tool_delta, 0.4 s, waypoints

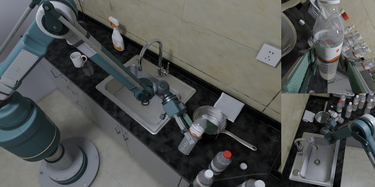R 199 917 388, 45 29 -84, -47 -72 -50, 57. Camera 1850, -5 80 59, 100 7 0

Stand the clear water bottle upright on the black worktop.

R484505493515500531495
